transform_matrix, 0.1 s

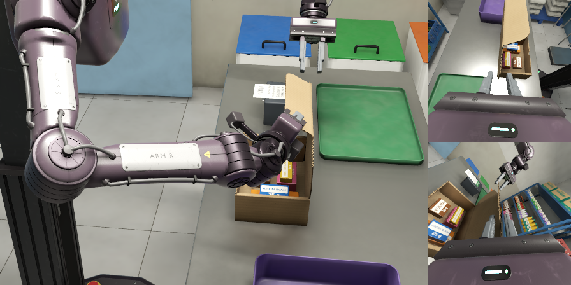R 504 -95 249, 31 94 -15, 44 0 90, 20. L 547 195 229, 0 -72 -69, -100 0 0, 30. Base. Camera 456 -1210 944, -8 83 -56, 99 10 0
right matrix: -0.840 0.444 0.311 0.504 0.346 -0.002 0.938 -0.095 0.417 0.896 -0.152 0.249; gripper: 0.020
left matrix: 0.001 -1.000 0.000 0.547 -0.693 -0.001 -0.721 0.195 0.721 0.001 -0.693 0.229; gripper: 0.030
base: 0.000 0.000 0.000

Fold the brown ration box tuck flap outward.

right matrix: -0.829 0.467 0.307 0.506 0.348 0.002 0.937 -0.096 0.438 0.884 -0.164 0.251; gripper: 0.026
left matrix: 0.002 -1.000 0.000 0.546 -0.694 -0.001 -0.720 0.195 0.720 0.001 -0.694 0.230
